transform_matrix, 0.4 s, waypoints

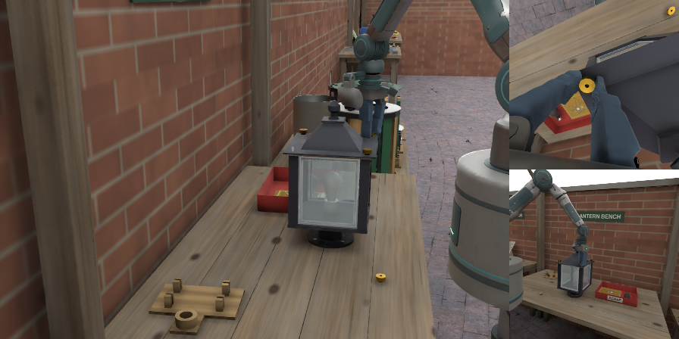R 430 -354 305, 0 -1 -100, 50 87 -1, 22. Base. Camera 169 1272 684, 34 -90 -29, -94 -35 -1
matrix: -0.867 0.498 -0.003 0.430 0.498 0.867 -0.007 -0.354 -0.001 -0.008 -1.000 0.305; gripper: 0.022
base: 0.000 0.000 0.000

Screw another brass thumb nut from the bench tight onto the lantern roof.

matrix: -0.064 0.998 0.005 0.435 0.998 0.064 0.002 -0.362 0.001 0.005 -1.000 0.305; gripper: 0.019
